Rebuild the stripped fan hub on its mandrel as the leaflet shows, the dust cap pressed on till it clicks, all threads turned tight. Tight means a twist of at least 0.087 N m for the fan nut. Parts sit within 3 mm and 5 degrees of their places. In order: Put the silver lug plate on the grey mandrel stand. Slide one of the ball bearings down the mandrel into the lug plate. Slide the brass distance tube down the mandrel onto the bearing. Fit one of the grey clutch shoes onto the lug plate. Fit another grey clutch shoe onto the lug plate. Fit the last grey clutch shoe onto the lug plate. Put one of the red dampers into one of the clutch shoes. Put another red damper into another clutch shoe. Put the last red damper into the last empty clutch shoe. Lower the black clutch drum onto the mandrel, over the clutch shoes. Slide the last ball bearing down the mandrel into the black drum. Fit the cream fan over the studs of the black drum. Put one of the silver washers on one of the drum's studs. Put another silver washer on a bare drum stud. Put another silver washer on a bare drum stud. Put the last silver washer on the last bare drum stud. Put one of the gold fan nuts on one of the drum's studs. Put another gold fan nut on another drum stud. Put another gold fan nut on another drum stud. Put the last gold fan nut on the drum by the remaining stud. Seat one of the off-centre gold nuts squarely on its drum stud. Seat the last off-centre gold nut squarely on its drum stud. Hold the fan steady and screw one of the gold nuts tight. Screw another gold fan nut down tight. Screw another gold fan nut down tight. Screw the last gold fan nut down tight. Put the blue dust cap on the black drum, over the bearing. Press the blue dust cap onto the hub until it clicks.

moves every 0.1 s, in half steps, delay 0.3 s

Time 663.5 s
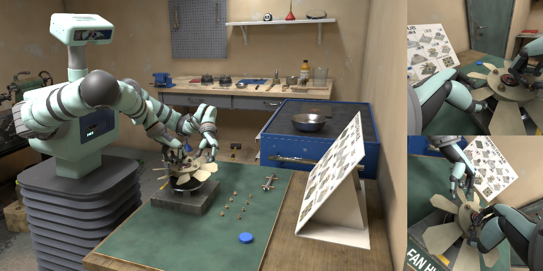C520 R473617506500600500595500467001t513529590i517548592m506537555e437541447 L496620517454576455430500572019t513483605i513438606m505464563e474617616

R499498497500406500500t501500500i498501500
R498498499501406498500m499500504 Lt500499500
R499498502503406499500
R499496502502406501500
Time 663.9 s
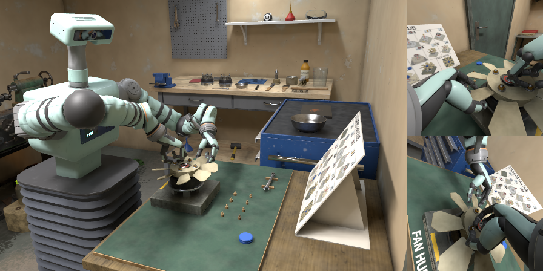C520 R473617507499600499597501523005t514527590i517552592m506537558e429550433 L496620517454576455430500572019t513482604i513439606m505464563e474617616

R500496500502408501500m500500501 Lt500499500
R502496501502408501500 Li500503499
R499498502502408501500
R498498503502406501500
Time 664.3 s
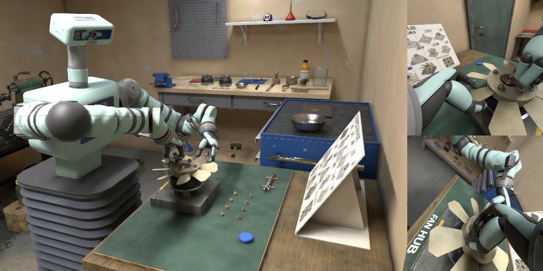C520 R473617506499600499558501581005t514527590i515552592m505537561e424554427 L496620517454576455430500572019t513482604i513439606m505464563e474617616

R498498503502412501500
R496498502502446501500
hold
Lt500499501
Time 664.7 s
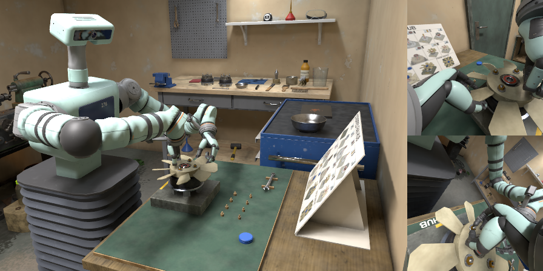C520 R474617507500600499491501600005t514527590i515552592m505537562e430565430 L496620517454576455430500572019t513483604i512439605m505464563e474617616

hold
Rt500502500i500497500
R499500502t500504500i500495500
R499502502i500495500
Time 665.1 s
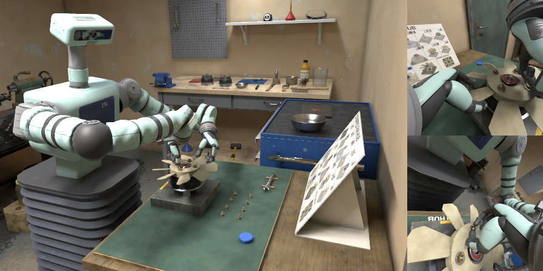C520 R473617507500600501468499595005t514527590i515552592m505537562e433567434 L496620517454576455430500572019t513483604i512439605m505464563e474617616

R499500502498506499500t500503500i500500499 Lt500498499
R500500500500512500500t501501499i501497498
R498502499500518500500t501502498i501496498m500500499 Lt500498499i501503500
R498500499500522500500m500500498
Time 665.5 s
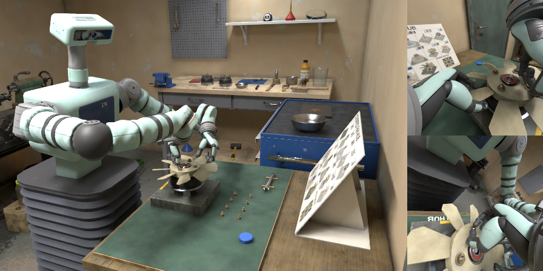C520 R473617507500600500468500595001t514529590i515549592m505537562e433568434 L496620517454576455430500572020t513483605i512439605m505464563e474617616

R498500499500534500500
R498500499500548500500t500503499i500496499m500500498
R497500498501552498500t500504499i500495499m500500498 Li500503500
R497498498501552498500t501505498i501495498
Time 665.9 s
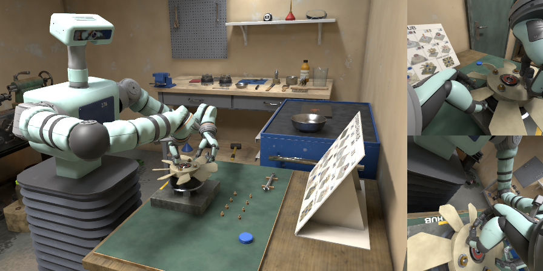C520 R474617507500600500480500598001t515529590i516549591m505537561e432567432 L496620517454576455430500572019t513483604i513439605m505464563e474617616

R498500499500552500500t501506498e482464487
R499500497500554500500t502507497i501493497m500500499
R497500498500554500500
R497500498500552500500t502508496i501492496m500500499
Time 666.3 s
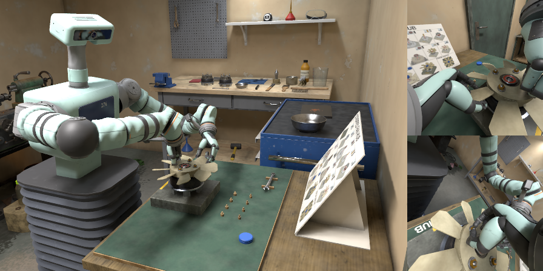C520 R474617507500600500518500598001t514529590i515548591m505537559e427563428 L496620517454576455430500572019t513482604i513439606m505464563e474617616

R497500498500552500500 Li500503499
R496500500500554500500t503510496i502491496m500500499 Lt499499500
R496500500501554498500
R496500500501552498500t504511495i501490495m500500498
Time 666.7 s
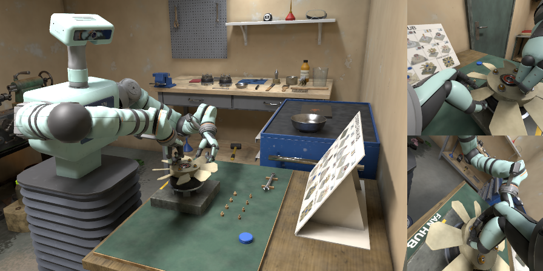C520 R474617507500600500555501583001t513529590i515548591m505537558e424553427 L496620517454576455430500572019t513482604i513439606m505464563e474617616

R494500501500552500500
R496500502500554500500t505511494i502489494
R496500502500554500500
R496500502500548500500t505512493i502488493
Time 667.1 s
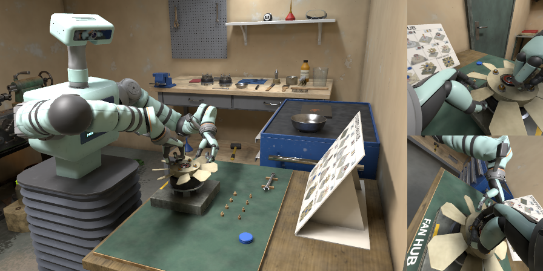C520 R474617506500600500584500555000t512530590i516548591m505537557e425550429 L496620517454576455430500572019t512483604i513439605m505464563e474617616

R496500502498530499500
Rt505513492m500501499 Lt500498500
Rt505514492i501487491 Li499502500
R496500507500500500500
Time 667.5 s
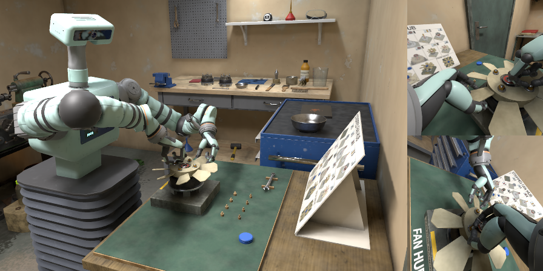C520 R474617506500600501598500519000t512530590i516548591m505537556e430548434 L496620517454576455430500572019t512483604i513439605m505464563e474617616

Rt505515491i501485490m500500499
Rt505512494i502489494 Li500503500
R495496504t502504498i501496498
R495492504500498500500t500499500i501500500m500500501 Lt501499500
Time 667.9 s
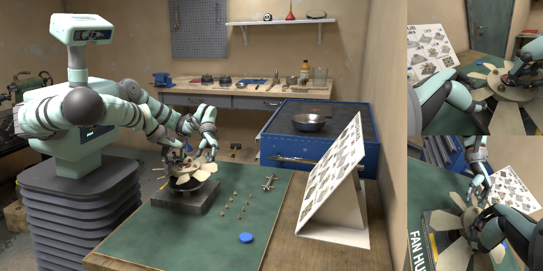C520 R474617506500600500599500514000t512530590i516548591m505538555e430548435 L496620517454576455430500572019t512483604i512438605m505464563e474617616

R497492505500484500500t500498500i500501500 Li501503499
R495494504500470500500t500497500i500502500
R497498501500460500500i500503500
R498500499500456500500t502498500i500503500m500499503
R498498499500472500500i499502500m500499504
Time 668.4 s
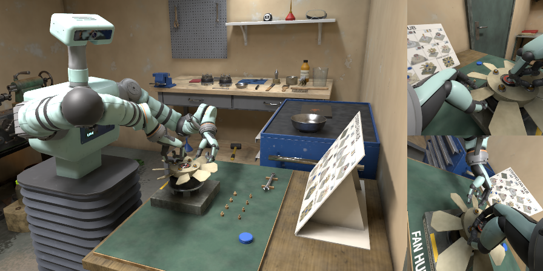C520 R473617507500600500598500519001t512529590i516548592m505538555e430548434 L496620517454576455430500572019t513483605i512439606m505464563e474617616

Rt502499501m500499505
Ri499501500m500500504 Lt499499500
Rm500500502
Rt500503500i500497500m500500502
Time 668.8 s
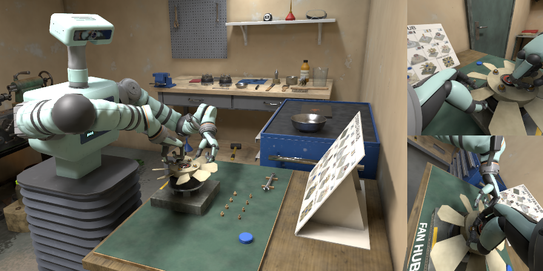C520 R473617507500600500589500545004t513527590i516551592m505537557e426550430 L496620517454576455430500572019t513483605i513439605m505464563e474617616

R498500499t501505500i501495500
Ri501495500
R497500501t501504500i501495500
Rt500501499i500497498 Li501503500
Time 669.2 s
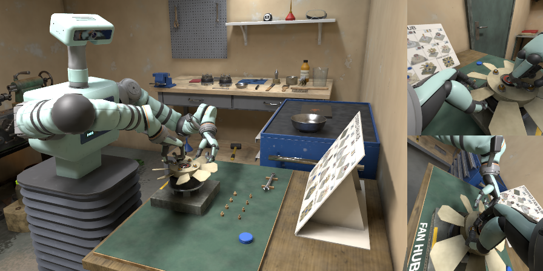C520 R473617507500600500589500545003t514528591i515551592m505536561e426550430 L496620517454576455430500572020t513483605i513439605m505464563e474617616

R497500501500506500500t500502498i500496497m500500499
R497502501500512500500m500500498
R497500501500516500500t501504498i501495498 Lt500498499
R497500501500520500500t501505498i501494498m500500498 Li500503500
R496500500500524500500
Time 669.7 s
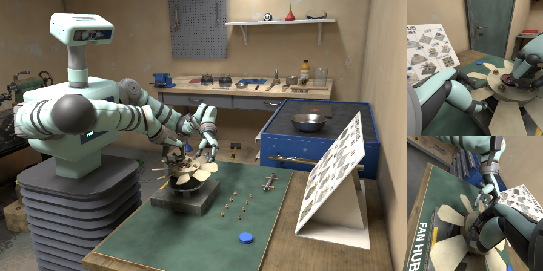C520 R473617507500600500590500543000t514530590i515548592m505536562e426551430 L496620517454576455430500572020t513483605i513439605m505464563e474617616

R496500500500524500500t501507498i501493497m500500498
R497500501500524500500
R496500500500524500500t502508497i502492496 Lt500499500i500502499
R496500500498522499500 Li499502499
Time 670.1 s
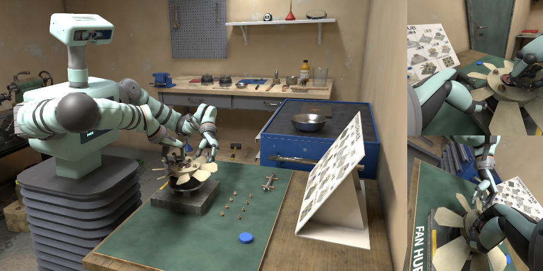C520 R473617507500600501596500529000t514530590i515548592m505536559e428550432 L496620517454576455430500572019t513482604i513439606m505464563e474617616

R497500501498522499500t503509496i502490495m500501499e514486520
R497500501500524500500
R496500502500524500500t503510495i501489494m500500498 Lt500499501
R496500502500524500500
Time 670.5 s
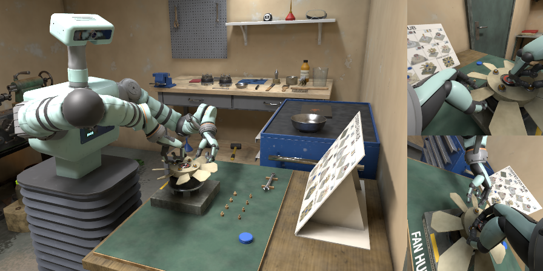C520 R473617506500600500599500512000t514530590i516548592m505536558e431548435 L496620517454576455430500572019t513482604i513439605m505464563e474617616

R496500502500524500500t503511494i500488492m500500499
R496500502499522502500
R496500502499524502500t504513493i500487491m500500499
R497500501500524500500 Li501503500
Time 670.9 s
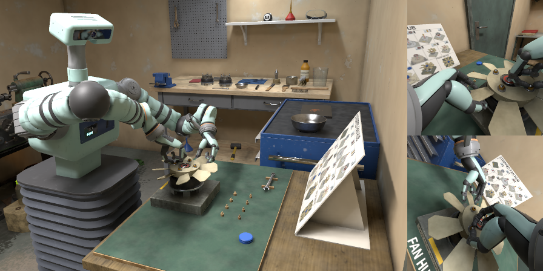C520 R473617506500600500600500494000t514530590i519548592m505537556e433545440 L496620517454576455430500572019t513483605i512439605m505464563e474617616

R497500501500522500500t506514492m500500499
R496500502500514500500 Lt500498499
Rt506515492i503486491m500501499
hold
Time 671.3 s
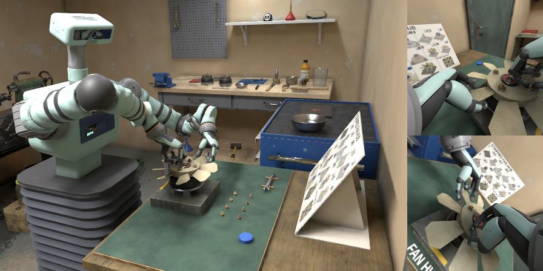C520 R473617506500600500597500477000t512529590i515548592m505537555e436542445 L496620517454576455430500572020t513483605i512438605m505464563e474617616

Rt506516491i503485490 Li500503500
Rt505513493i503488492
R498498503t502504498i501496498 Lt499499500
R498494503500498500500t500499500i500501500
R499494502500484500500t500498500
R497496501498468499500t500497500i500502500 Lt500499500
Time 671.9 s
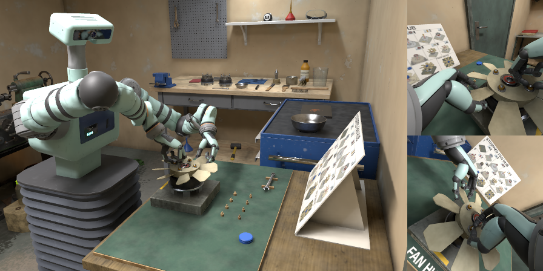C520 R473617506500600501596500471001t512530590i515548592m505538554e437541447 L496620517454576455430500572019t513482604i513439606m505464563e474617616

R497498501500450500500t500497500i500503500
R498498499500434500500t500499500i499504500m500499502
R499496497500428500500t501500500m500499503
R498496499500426500500m500500505 Li500504499
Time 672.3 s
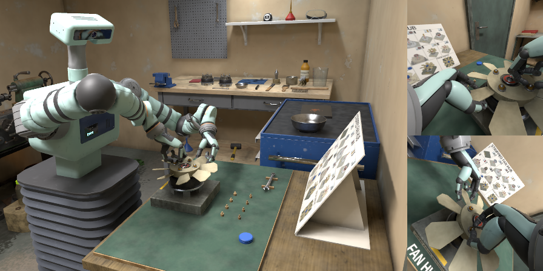C520 R473617507500600500599500483003t512528590i515549592m505538554e435543443 L496620517454576455430500572019t512482604i513438606m505464563e474617616

R497498501500426500500t502500500m500500505 Lt500499500
R500498500503432499500m500500504 Lt500499500
R500498500503458499500i500499499m500500502 Lt500499500i500503499
Rm500500502 Lt500499500
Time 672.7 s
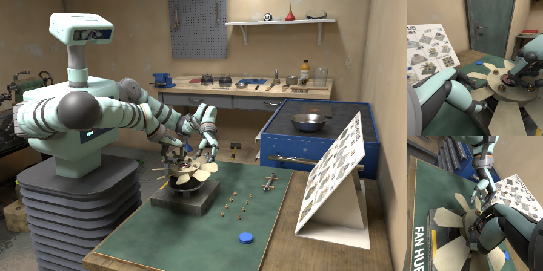C520 R473617507499600499594501535005t513527590i515553592m505537557e428550431 L496620517454576455430500572019t512482604i513439606m505464563e474617616

Ri500499500
hold
Rt500502500i500498500
R498500499t500504500i500495500 Lt500499500
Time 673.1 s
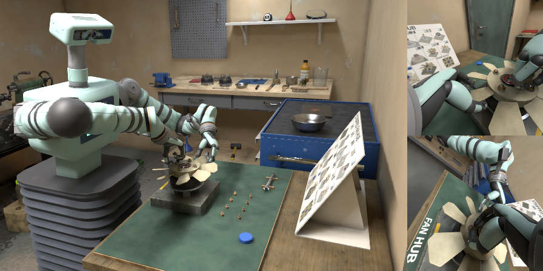C520 R473617507500600500577500563005t514527590i515553591m505537561e424552428 L496620517454576455430500572019t512483604i512439605m505464563e474617616

R498502499i501495500
Rt500503500i501495500
R497500501t500498500i500499499
R496500500500504500500t501502498i501496497m500500499 Li501503500
R496500500500512500500m500500498 Lt501499500
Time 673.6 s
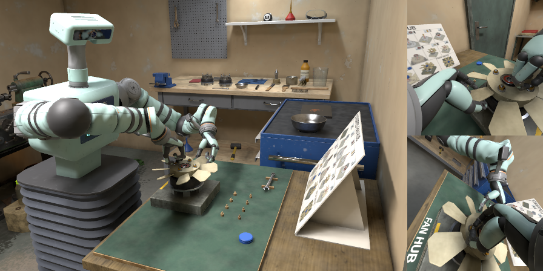C520 R474617506500600500578500563001t514529590i515549592m505537562e424552428 L496620517454576455430500572019t512483604i512439605m505464563e474617616

R497500501500518500500t501504498i501495498
R497500501500522500500m500500498
R496498500500522500500t501505498i501495498m500500498 Lt500499500i500503500
R496498500500522500500i501494498
